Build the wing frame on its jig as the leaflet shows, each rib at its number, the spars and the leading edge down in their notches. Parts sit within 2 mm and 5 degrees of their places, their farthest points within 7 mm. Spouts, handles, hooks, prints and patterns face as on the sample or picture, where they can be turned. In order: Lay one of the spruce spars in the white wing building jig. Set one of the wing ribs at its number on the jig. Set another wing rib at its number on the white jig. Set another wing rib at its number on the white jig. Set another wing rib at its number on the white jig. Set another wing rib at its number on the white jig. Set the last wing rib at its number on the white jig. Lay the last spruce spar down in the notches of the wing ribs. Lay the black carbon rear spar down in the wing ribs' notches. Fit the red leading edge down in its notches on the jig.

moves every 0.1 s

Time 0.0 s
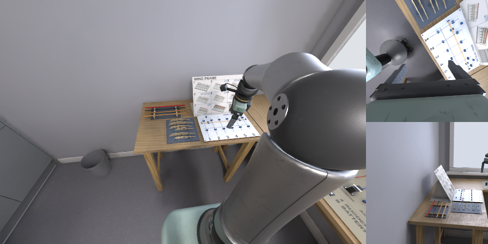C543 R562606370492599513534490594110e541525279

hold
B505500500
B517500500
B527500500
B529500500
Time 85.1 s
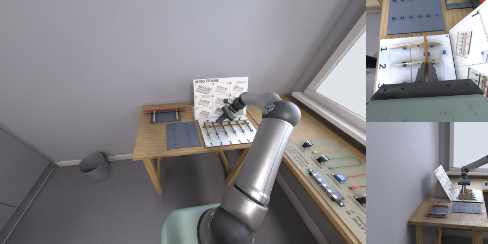C543 R563653411441581495487497599007e584569332

R499511500
R499512501
R500510501
R501506500
R500503500
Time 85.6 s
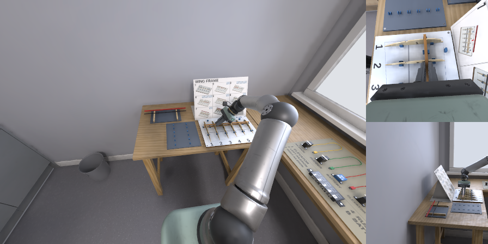C543 R563657411441581495487497599007e584571334

R500502500
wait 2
R500501500
R500501500500500500517
hold
R500500500
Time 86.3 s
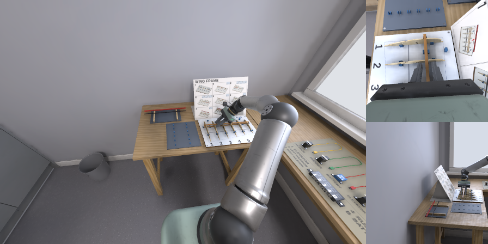C543 R563658411441581495487497599024e584571334

hold
hold
hold
R500497500
R500494500
R500487499
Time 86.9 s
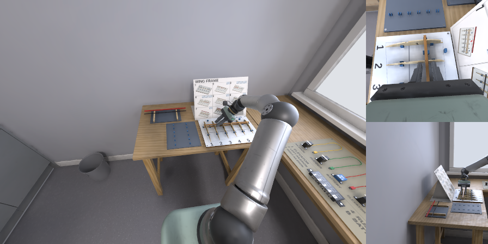C543 R563656411441581495487497599024e584571333

R499481499
R495478500502500499500
R488479501504500499500
R473483502504500499500
R459490502503500499500
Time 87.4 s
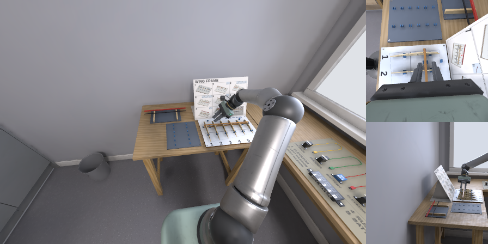C543 R554645412442582499487492599024e580562330

R449494503503500500500e483487499
R447497504502500500500e483491502
R446498506e480494506
R446498507501500500500
R447498509
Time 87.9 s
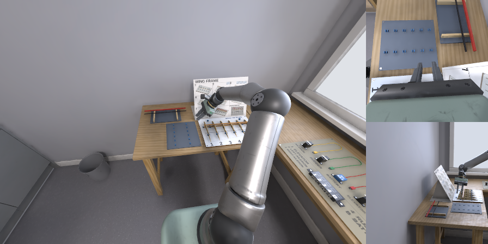C543 R524644415443582501487489599024e569558332

R447499511501500500500
R447500513
R448499515501501500500
R449499516
R449500518502500500500
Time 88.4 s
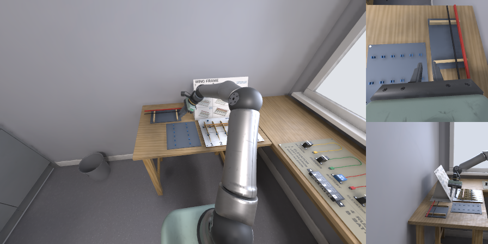C543 R495643423443582503488488599024e554561340

R449500520
R450500521501500499500e470520518
R451500523
R451501523502500500500
R452503523503500500500
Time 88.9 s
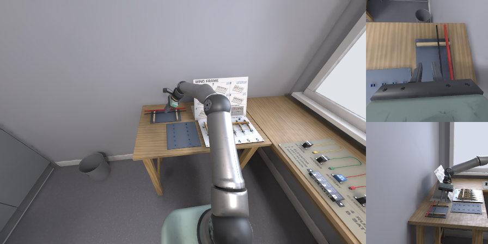C543 R467644435444583504487486598024e536573350

R454504522503501500500
R461507518504501499500
R469508512505500499500
R481506507504500500500
R491504504502501500500
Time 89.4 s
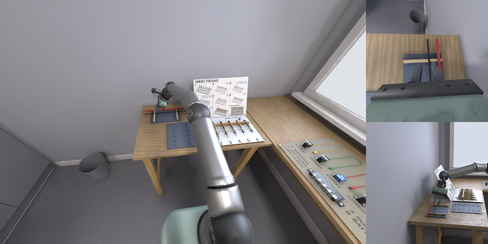C543 R451647442445583510487480597024e520586354

hold
R499500500
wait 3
R500502501501499501500
R499506502501499502500
R499514504500499503500
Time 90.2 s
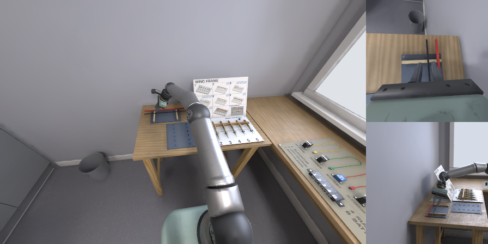C543 R450649443444582511487478597024e519588354

R498520506501499504500
R499523507
R500520505500500502500
R499514503500500501500
R500508502
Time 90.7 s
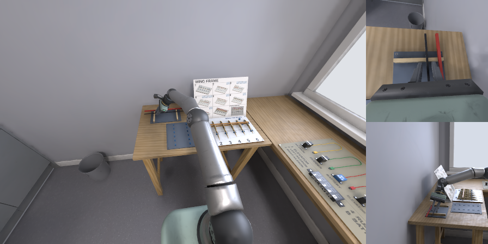C543 R449659445440579511487477597024e519596357

R500503501
hold
hold
R500500500500500500476
R500500500
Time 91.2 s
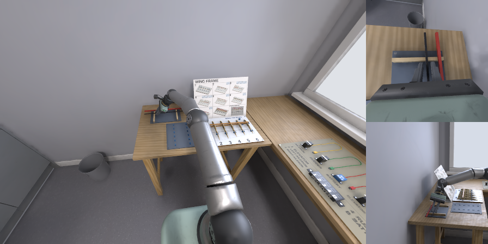C543 R449660446440579511487477597006e519597357

hold
hold
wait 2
R500497499
R500493498
R500482496499500500500
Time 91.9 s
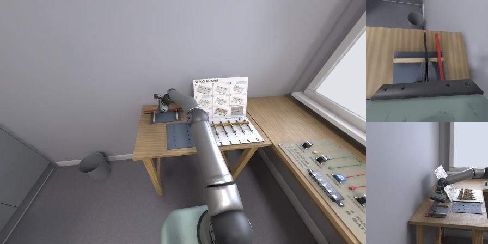C543 R449658445440579511487477597005e520596357

R502472492
R505463483498500500500
R510462475497500500500
R517472465497500500500
R525486458e536451477
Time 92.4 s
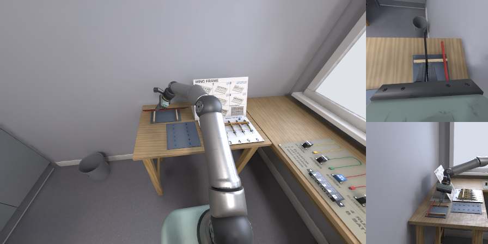C543 R455641431440580508488481597005e528574350

R535494461
R543498468499499500500
R548500476
R552501482
R553501486499500500500
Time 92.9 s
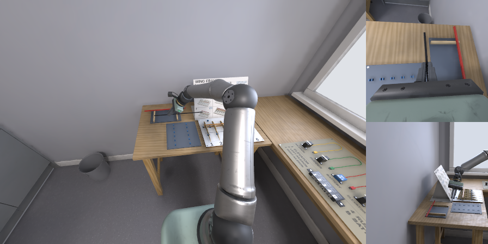C543 R481640417440580507487481597005e548557338

R554501488
R554501489498500500500
R554501489
R554501489e529496486
R553501489
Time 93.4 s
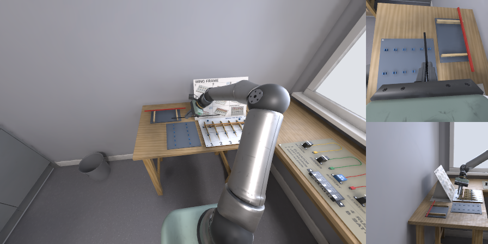C543 R511640411440580506488483598005e564553329

R554501488
R553501488499499500500
R553501489
R554501489499500500500
R553501488
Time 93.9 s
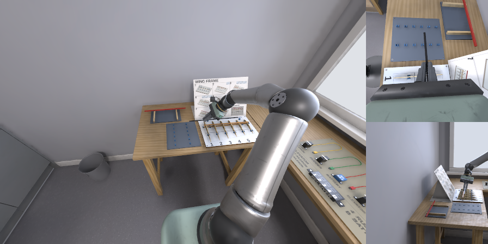C543 R541641404439579505487484598005e576552322

R553503489e522505489
R551510489498500500500e523510493
R546517489
R534523491498500500500
R522524493497500500500
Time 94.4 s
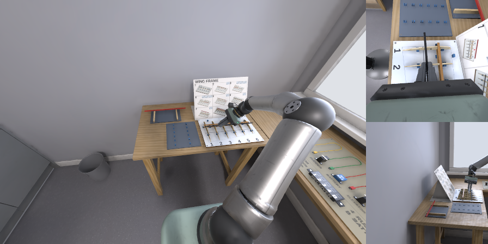C543 R564649398439579503488487598005e587557319

R512518496
R505509499
hold
hold
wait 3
R500501500
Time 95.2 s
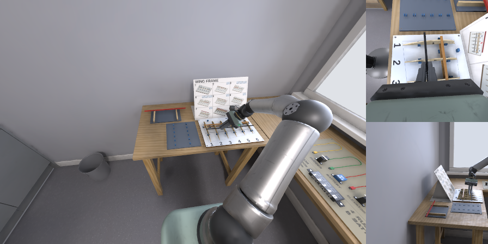C543 R566652398439579502487488599005e589560320

R500504500
R500508500
R499511501499501500500
R499512501
R500510500
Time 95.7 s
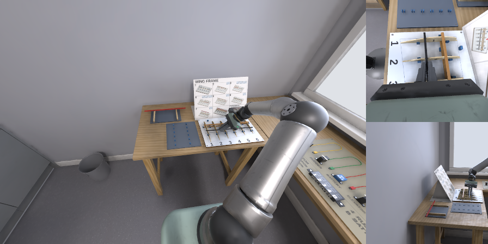C543 R566658398439579502488489599005e590562321

R500506500
R500503500
R500503500
hold
R500502500
hold
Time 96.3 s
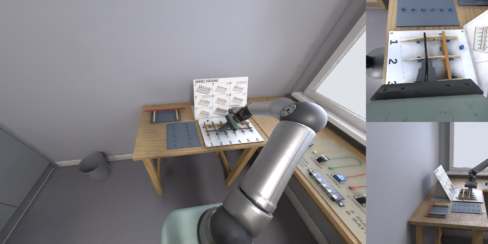C543 R566658398439579501488489599005e590563322

hold
hold
R500501500500500500519
hold
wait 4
R500497500
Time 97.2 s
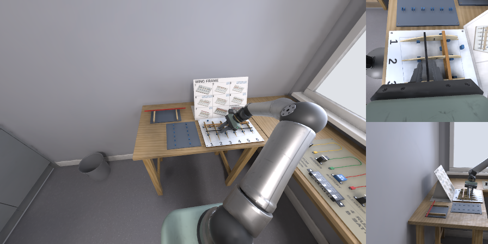C543 R566659398439579501488489599024e590563322

R500494499
R500487498
R499481498
R496478500503500499500
R491478502505500499500
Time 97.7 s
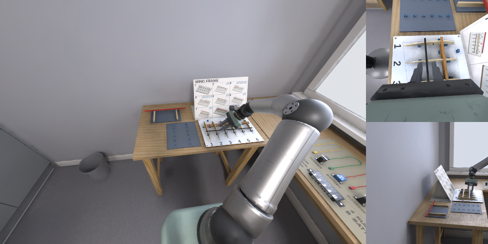C543 R565651398440580503488487598024e588558319

R476482507505501500500e492488493
R462488514504501500500e488492501
R454493517503500499500e484495508
R450496519e482498513
R450498519502500500500e481500515
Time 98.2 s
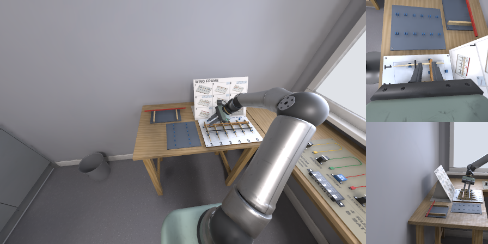C543 R545644405441580509488481597024e580554321

R450499520
R450499520502500500500
R451499520502500500500
R451498520502500500500
R451499521502500500500
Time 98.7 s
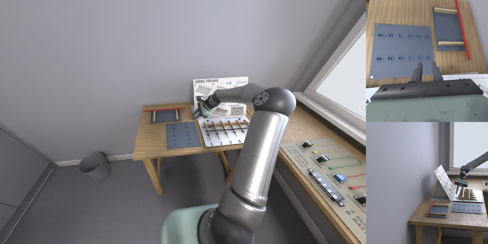C543 R517644416441580511488478597024e568556330

R451499522503500500500
R452499522
R452499522502501500500
R451500523502501500500
R452500523502500500500
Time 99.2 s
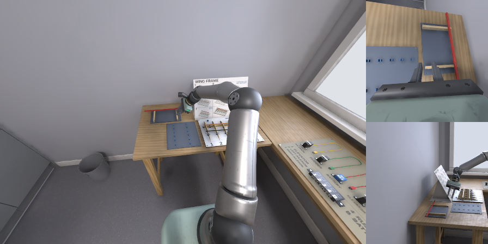C543 R490643428441579514488474596024e552562341

R452500523502500500500e471520519
R452500524502500500500
R453501525503500500500
R453503524504500500500
R455504523505501500500
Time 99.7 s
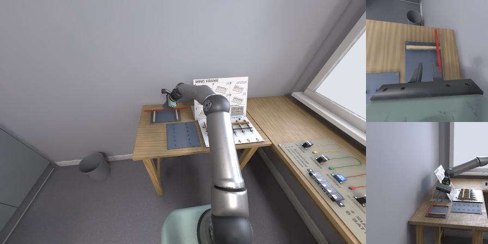C543 R463644441441579517487470595024e533575351

R462506520506501499500
R471507515507500499500
R483505509506500500500
R493503505
R498501502502501500500
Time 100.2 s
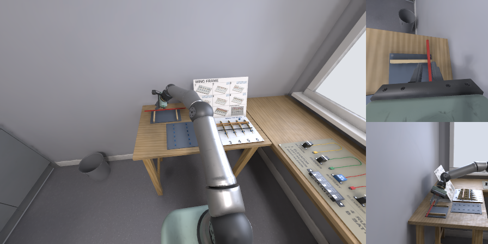C543 R450647448442577525488461591024e522584354

hold
R500499500500500500500
hold
hold
hold
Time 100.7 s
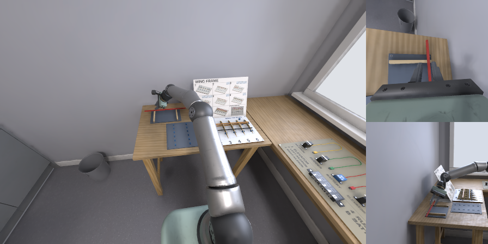C543 R449647448442577525488461591024e522584353

R500503501500500501500
R499506503500499502500
R497513507501498503500
R496519510501498504500
R496521511
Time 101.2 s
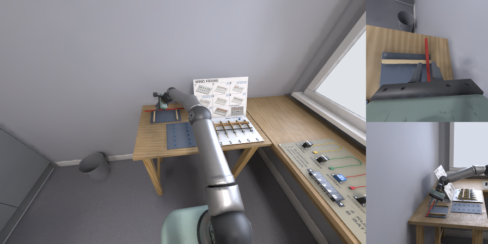C543 R448653452438574525488460591024e522591356

R496519509
R497514506
R500508504
R500503502
hold
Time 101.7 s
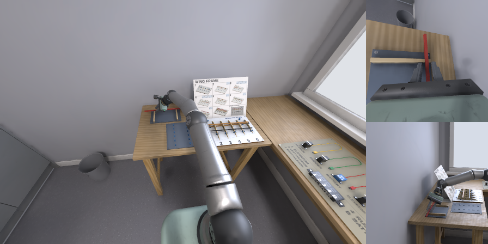C543 R447659454438574525488460591024e519600358

hold
R500500500500500501476
hold
R500500500500500500500
hold
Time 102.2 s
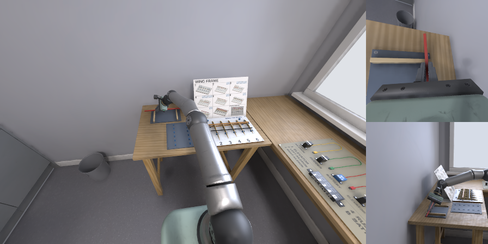C543 R447659454437574525488460591007e519600358

hold
hold
R500498499
R501495497
R501488494499500500500
R502481491498500500500
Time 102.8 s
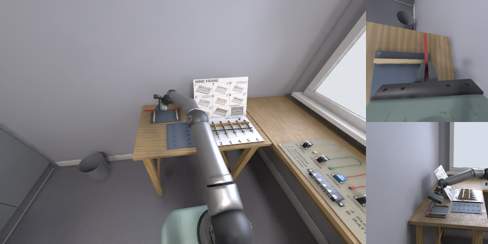C543 R447657453437574524488460591007e520596357

R503473484494501499500
R505468477491501499500
R507471466491501499500
R512479457493500499500
R518487453495500499500e530452477
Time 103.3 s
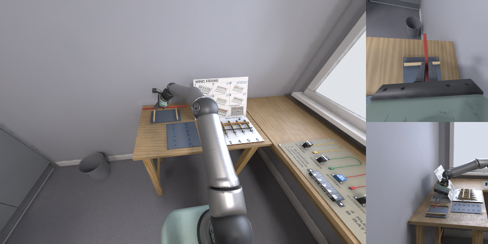C543 R451642438439577516489472595007e527575350

R524495454
R532499460497500500500
R540499468497500500500
R547499479497500500500
R551500488
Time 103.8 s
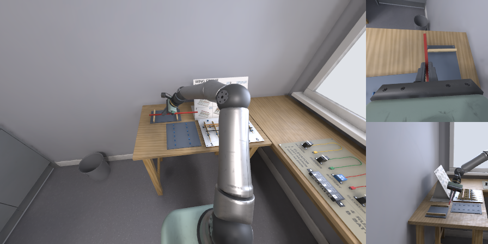C543 R470640418439578513490477597007e545557338

R552501497498499500500
R553501503497500499500
R553501505e525503497
R552500506498500500500
R553500506498500500500
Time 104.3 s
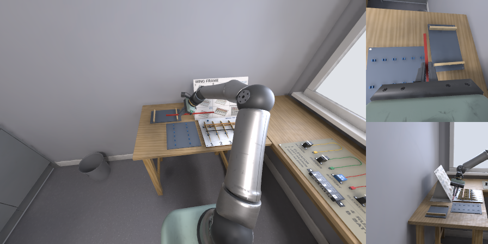C543 R500640419440579510490481598007e559556334

R552501506498500500500
R553501506498500500500
R553501506
R552501505498500499500
R552501505e520512501
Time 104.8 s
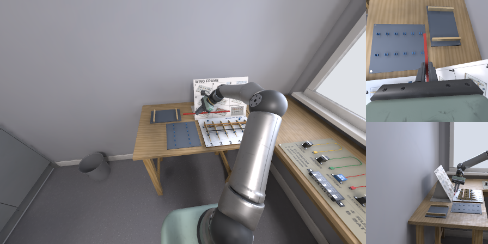C543 R529640422440580507490484598007e570561334

R551501505498501500500
R552503505497501500500
R549512504495500499500
R543520501493500499500
R531524499493501499500
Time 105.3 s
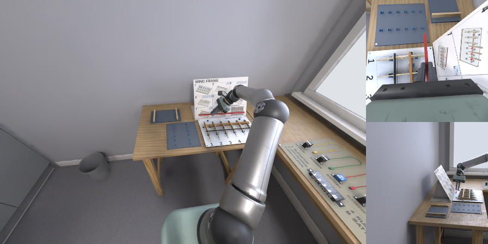C543 R556645424440580501491492599007e579572338

R520524498493501499500
R510517499495501499500
R504509500
R500502499499500500500
hold
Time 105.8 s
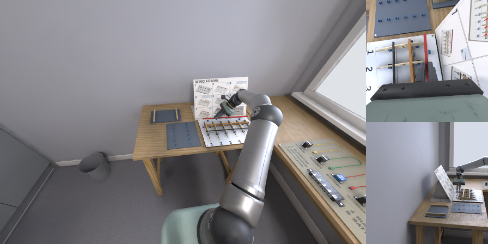C543 R562653423441581495492500600007e581579341

hold
R500500500
hold
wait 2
R500502500
R500505501
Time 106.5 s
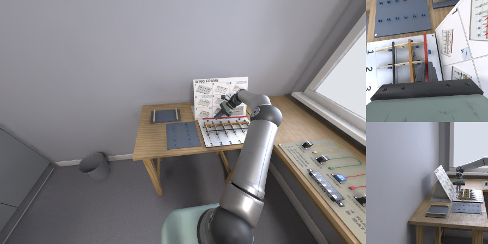C543 R562653423441581495492500600007e580579341

R500510501
R500514501
R500514501
R500511501
R500507500
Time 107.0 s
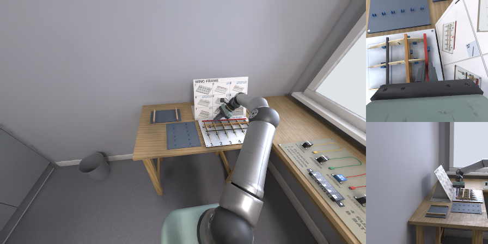C543 R562660424441581495492500600007e581582343

R500505500500500499500
hold
hold
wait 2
R501500500500500500517
hold
